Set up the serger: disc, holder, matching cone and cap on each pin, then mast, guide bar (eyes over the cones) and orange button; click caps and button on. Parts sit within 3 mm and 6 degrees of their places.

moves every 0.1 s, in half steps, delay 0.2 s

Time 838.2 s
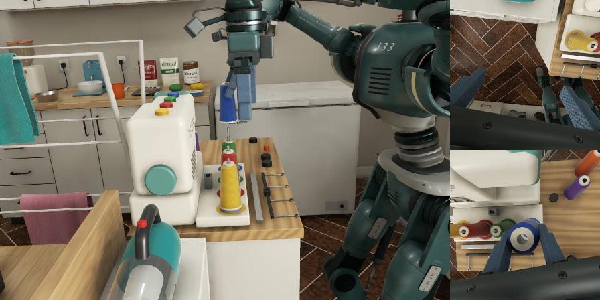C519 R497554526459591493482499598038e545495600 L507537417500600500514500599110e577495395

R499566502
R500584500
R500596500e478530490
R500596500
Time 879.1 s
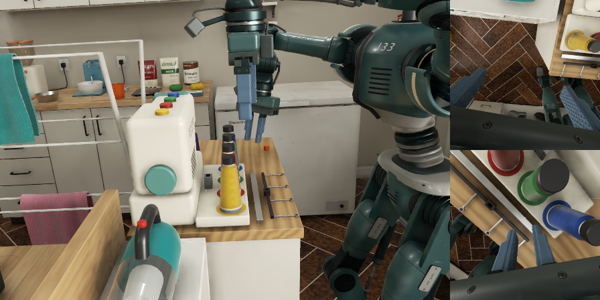C519 R514586512482598490413489548022e530520592 L507537417500600500514500599110e577495395

R503550493499462504500
R503550493499464504500
R503548493499468504500
R504540495499472504500e498516496
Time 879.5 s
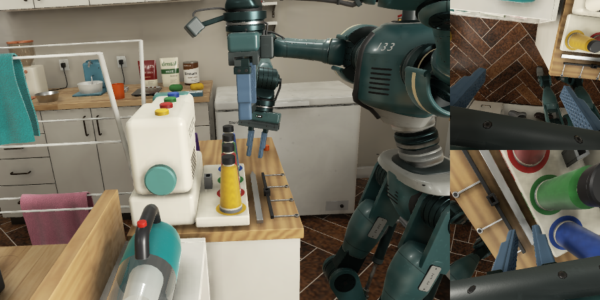C519 R515597511482597484403486522022e530527593 L507537417500600500514500599110e577495395

R504530495499480504500
R503516497499488502500
hold
hold
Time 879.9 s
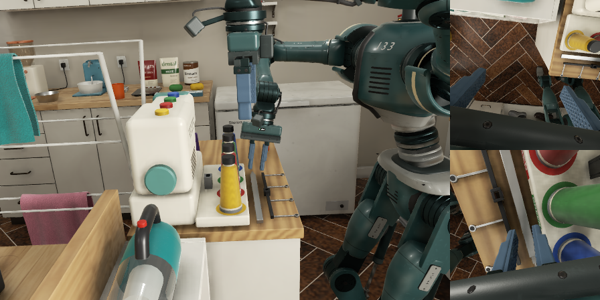C519 R516606509483596480402483502022e529531592 L507537417500600500514500599110e577495395

hold
R497512500
R496524502
R493530502
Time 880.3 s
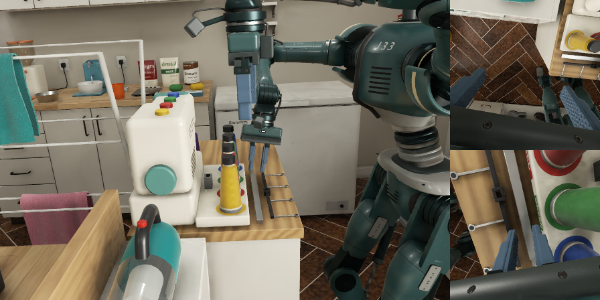C519 R516607509483596479401483500022e529531593 L507537417500600500514500599110e577495394

R493532502
R496532499
R496528499500500500478
R497516500
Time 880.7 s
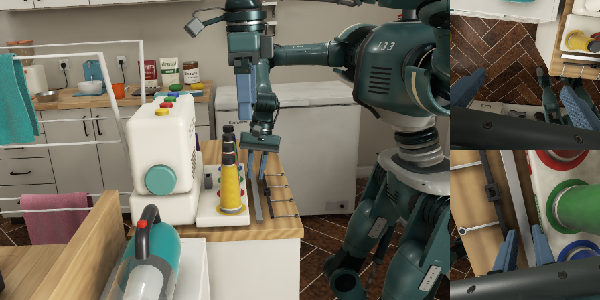C519 R515613510484596479401483500022e529535592 L507537417500600500514500599110e577495394

R499506502
R500502500
hold
hold
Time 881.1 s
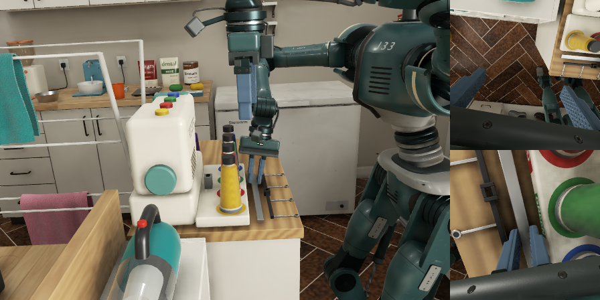C519 R514616510484596479401483500015e529537591 L507537417500600500514500599110e577495395

R500504500
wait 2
R503488500
R506470499
R508450499504496501500
R512440502510490500500e498456490
R510438503517484501500e495448478
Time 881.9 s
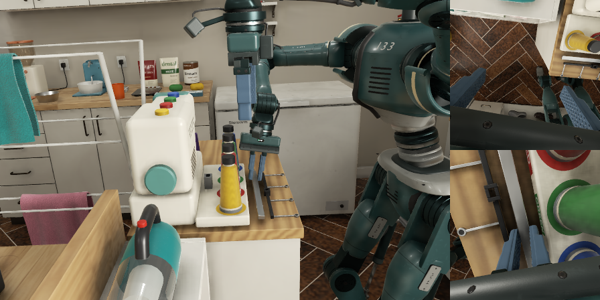C519 R515612510484597480401483499015e529535592 L506537417500600500514500599110e577495394

R507440503525480505500
R503440503528478510500
R500438500526480516500
R496436499524480522500
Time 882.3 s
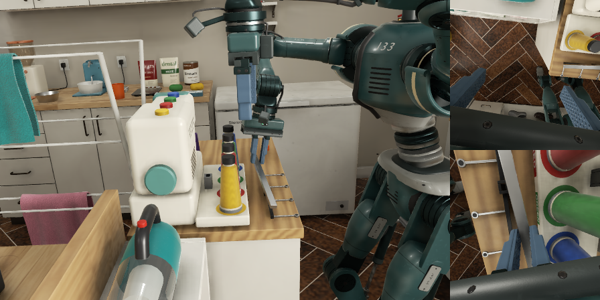C519 R517599510482598492403481485015e528525588 L507537417500600500514500599110e577495395

R494436498525480523500
R494436498525480523500
R494436498524480522500
R494436498522480523500
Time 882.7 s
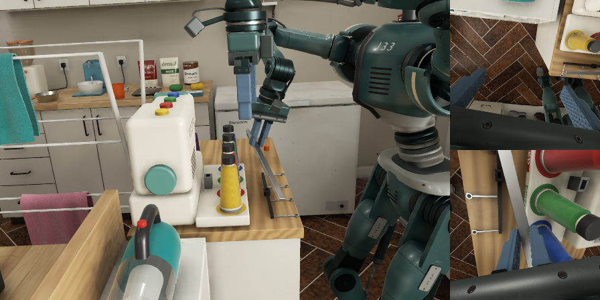C519 R516586510467594506410471466015e528514580 L507537417500600500514500599110e577495395

R494436498522482523500e516446464
R495436496525482523500
R495434496525480523500
R494434495524480522500
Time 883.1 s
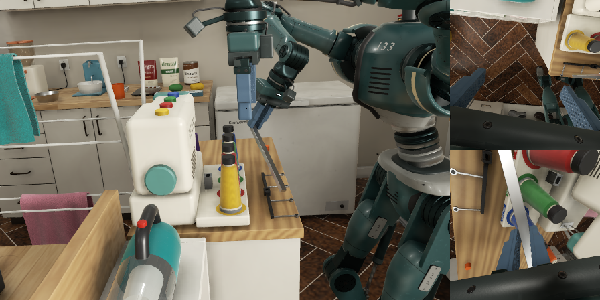C519 R514572510450585516422464448015e531503573 L507537417500600500514500599110e577495395

R494434495522480523500
R495434496524480525500
R495432496525480523500
R494432495524480522500
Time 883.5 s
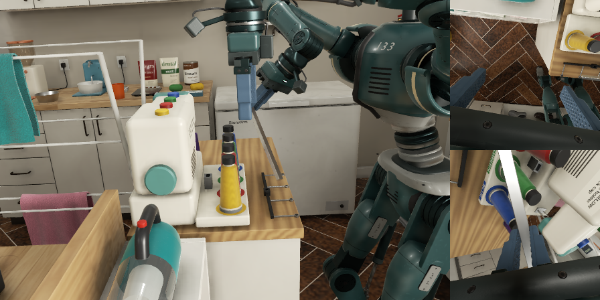C519 R513558509434572521438463431015e535493567 L507537417500600500514500599110e577495395

R495434493524480522500
R495434493524480525500
R496432492524482525500e538458492
R498432493522482523500e553446492
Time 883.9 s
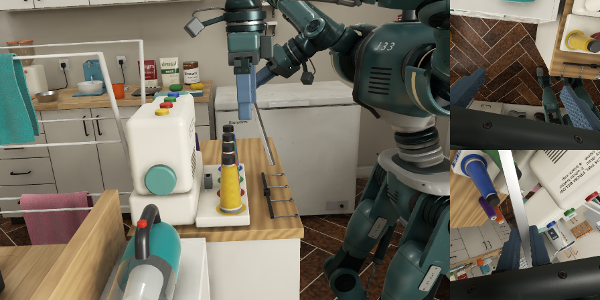C519 R512544508420555521455467417015e541485564 L507537417500600500514500599110e577495395

R498432493524480522500e558446495
R495432493525480523500
R494434492524480525500
R486442491518480525500
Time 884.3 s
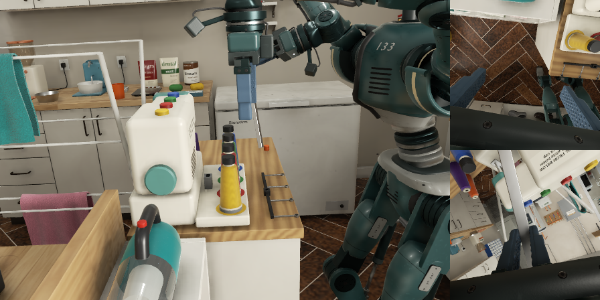C519 R511529506409537517473477407015e551475563 L507537417500600500514500599110e577495395

R476450491514478527500
R464464494509476530500
R454478496504476529500
R447494495500478528500
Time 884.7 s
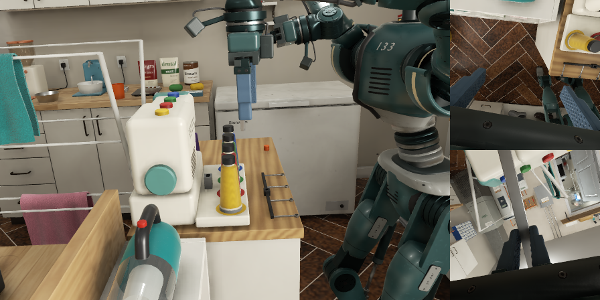C519 R508517504402517506492486401015e556470565 L507537417500600500514500599110e577495395

R450512495499480527500
R465538495499484520500
R483560496498490512500
R494570498
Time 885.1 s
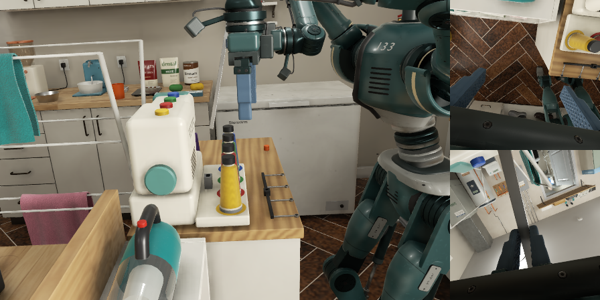C519 R497518503401496490510486402015e553473569 L507537417500600500514500599110e577495395

R498572499
R500574500
R499572502
R499564502
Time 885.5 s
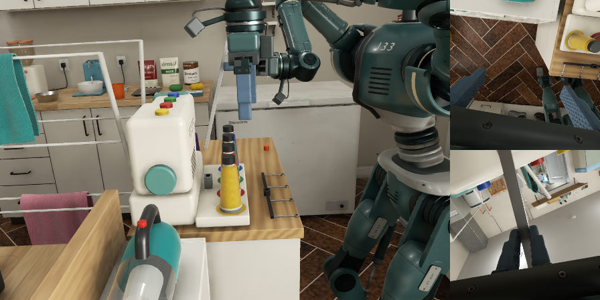C519 R496533503401493487514486402015e545480562 L507537417500600500514500599110e577495395

R500552500
R501534498
R500518500
R500508500
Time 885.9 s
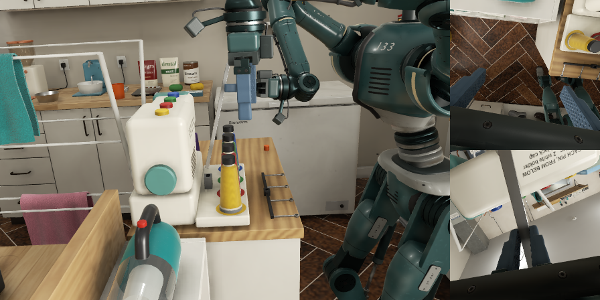C519 R496545503401493487514486402015e539489555 L507537417500600500514500599110e577495395

hold
hold
hold
R500506500
R500512500500502500500
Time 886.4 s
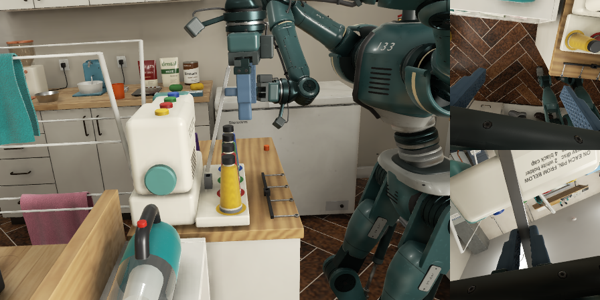C519 R496547503401494487514486402015e537491554 L507537417500600500514500599110e577495395

R500514500
R500510503
R505506507e505496491
R505504507501500498500e510490488
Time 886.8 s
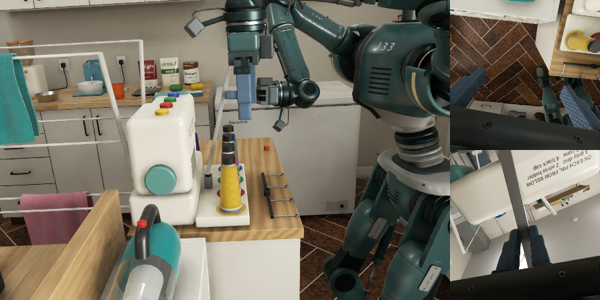C519 R496549503401494488513486402015e537492553 L507537417500600500514500599110e577495395

R489498494506502492500
R470494480512504482500
R456494472517504475500
R451494468519502474500
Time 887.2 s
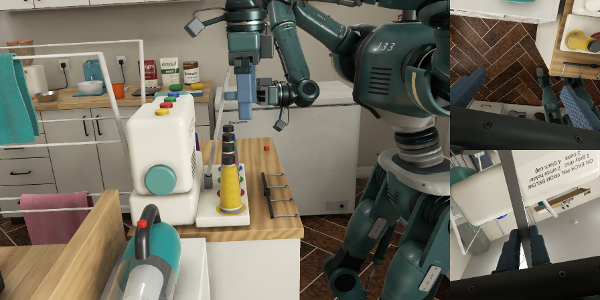C519 R495550503401498489511488401015e538490551 L507537417500600500514500599110e577495395

R453498469517500475500
R457502473515500479500
R474504484
R491502495503500497500
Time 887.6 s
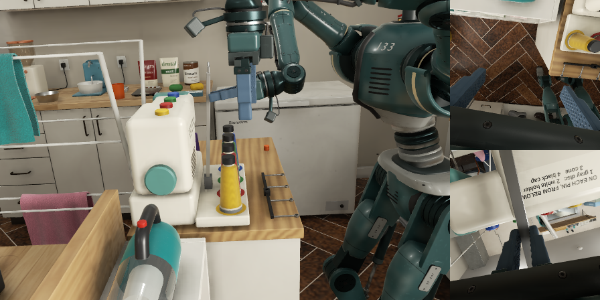C519 R485549496402517491508499400015e540486554 L507537417500600500514500599110e577495395

hold
hold
R498514499
R497528497
R497532497
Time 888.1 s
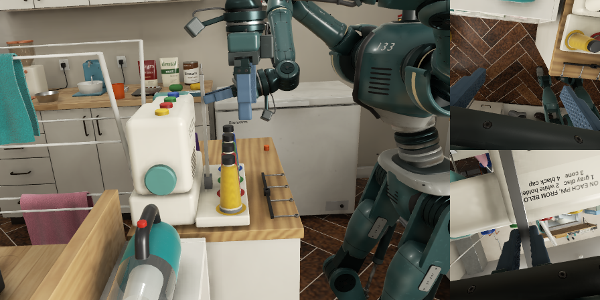C519 R483549495403521492508500400015e540487554 L507537417500600500514500599110e577495395

R498526499501500498519
R498516499
hold
hold
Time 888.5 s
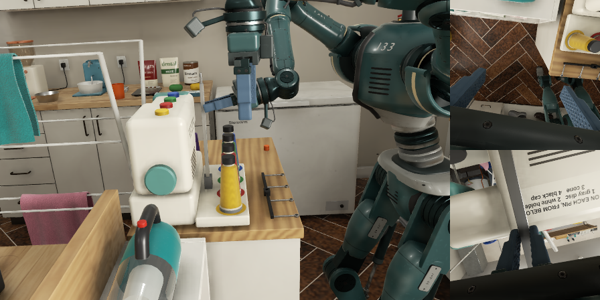C519 R482555494403522492508501400019e538490552 L507537417500600500514500599110e577495395

hold
hold
hold
hold
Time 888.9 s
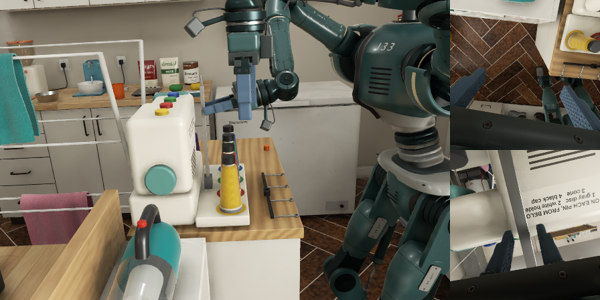C519 R482556494403522492508501400034e538491551 L507537417500600500514500599110e577495395

hold
hold
hold
hold
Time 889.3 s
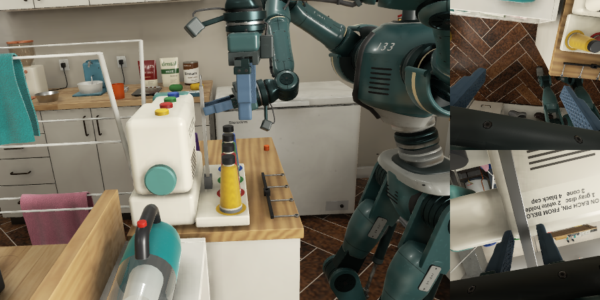C519 R482556494403522492508501400034e538491551 L507537417500600500514500599110e577495395

hold
hold
hold
R504504501498504496500
